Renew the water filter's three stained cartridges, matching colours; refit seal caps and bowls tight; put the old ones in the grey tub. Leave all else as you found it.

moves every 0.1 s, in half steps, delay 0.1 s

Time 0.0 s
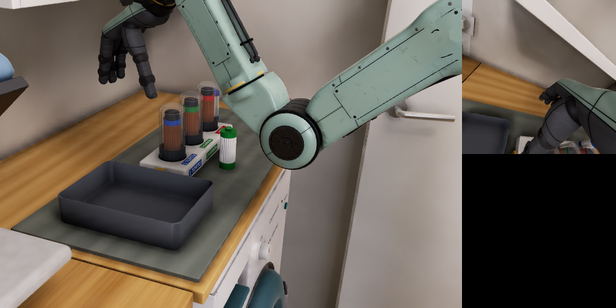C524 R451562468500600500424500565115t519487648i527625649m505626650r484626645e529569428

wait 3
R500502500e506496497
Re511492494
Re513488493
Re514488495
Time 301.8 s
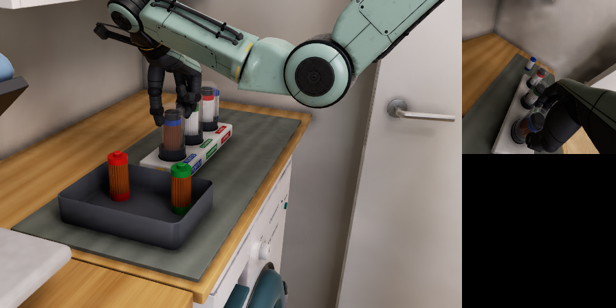C524 R470582485499600500554500584054t520518649i531593650m508590650r486548579e535541423

Ri500494500m500499500
Ri500493499
Ri500497499
Rt501517498i499492498m500491497r500500499
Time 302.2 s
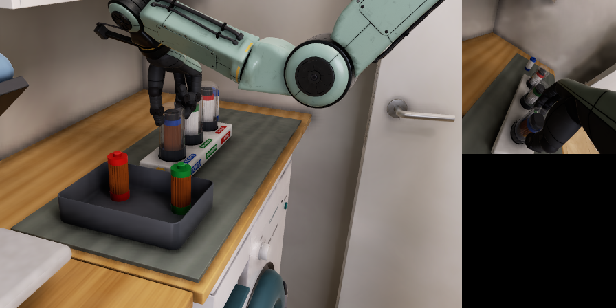C524 R470582485499600500554500584052t520516649i531587650m508589650r486548579e535541423

Rt502533493i498484496m499483494r500500496
R499498499500498500500t504543488i498478494m499478492
R500498500500486500500i498478494r500500496
R500496500500468500500t504542488i497476494m500477493r500500497
R500496500500444500500r500500497
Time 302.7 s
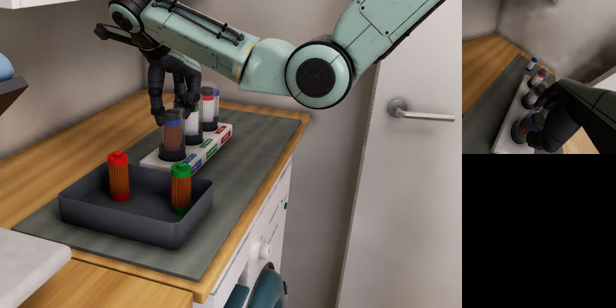C524 R470583485500600500551500586047t521520648i531586650m507587649r486549575e536542423

R497498500500424500500t499543487m500479492r500501497
R497498500501418501500
R497498500501418501500t496543487m500481492r500501497
R499498499500420500500
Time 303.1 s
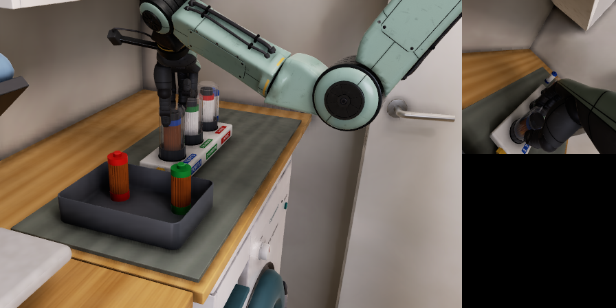C524 R471582485500600500503500600046t524520649i530586650m507585650r486549571e548550420

R501498499499424501500i498477493m500480492r500501497
R503500500500428503500
R503500500500430503500
R503500500499430501500
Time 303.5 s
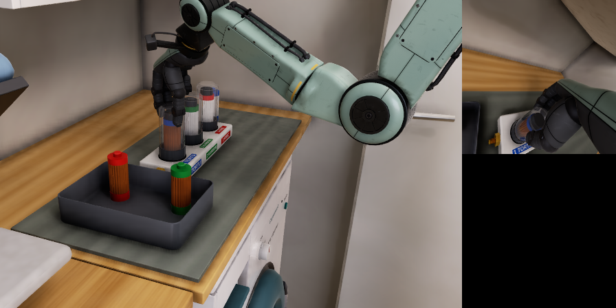C524 R470582485501600500447500585047t520520649i531585650m508586650r486551568e559554419

R504500501499430501500
R504500501499430501500
R504500501500430500500
R503500503499430499500
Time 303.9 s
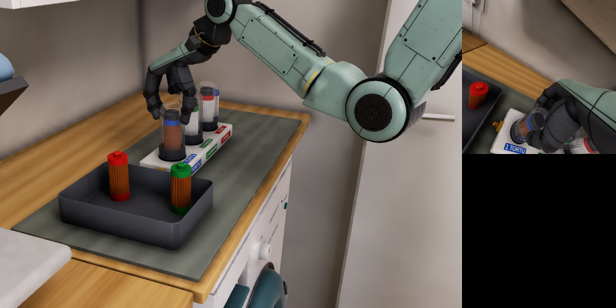C524 R470582484500600500411500546047t520520649i531585650m508586650r486551568e562554424

R504500504497428500500
R504500504497424500500
R504500504497422500500
R503500506499420499500
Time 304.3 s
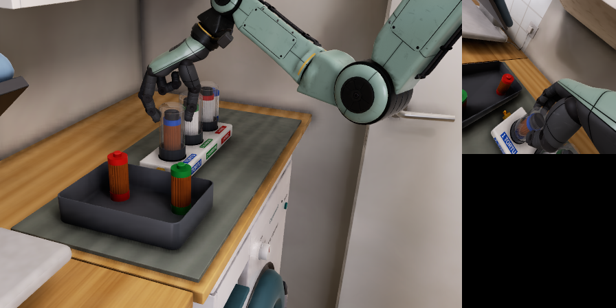C524 R470582484500600501400500492047t520520649i531585650m508586650r486551568e558550433

R503500506499418499500
R503500506499418499500
R501500507499418499500
R501500507499428499500
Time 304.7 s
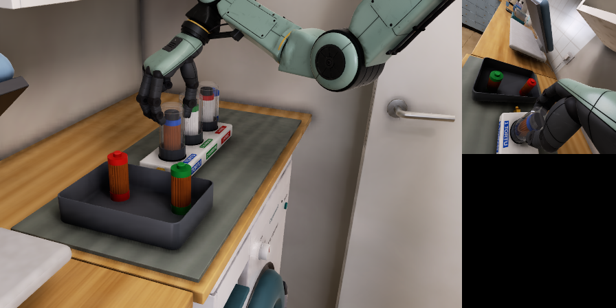C524 R470582484500600501423501436047t520520649i531586650m508586650r486551568e548540446

R501498507499446499500
R501498507499466499500
hold
hold
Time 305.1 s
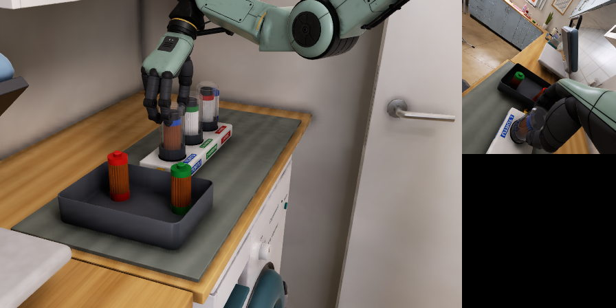C524 R470582484500600500457500410047t520521649i531586650m508587650r486551568e539529453

Rt500542487m499478492r500501500
hold
R500500503500500500500
hold
R500500503
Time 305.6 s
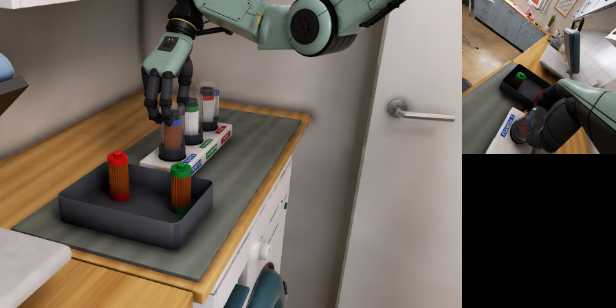C524 R470582484499600500458500409047t520521649i531586650m508587650r486551568e539529453

hold
Rt499526495i498486497m500486496
R498500507500504497500t500505500i500498500m500498500
R500500508500506497500t500499500i500501500m500501500
R500500508500508497500
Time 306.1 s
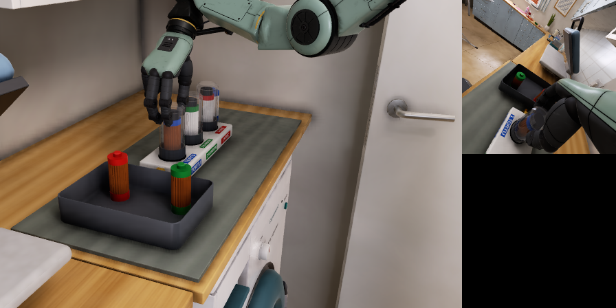C524 R470582484500600500456500410050t521519649i532588651m508589651r486552568e539529453

R500500506499514499500t499499500i499499500
R501500504500526500500i499499500m500500499
R503500503500542500500t500496499i499502499m500503499
R504500501499566499500t500495499i499505499m500507499r500498505
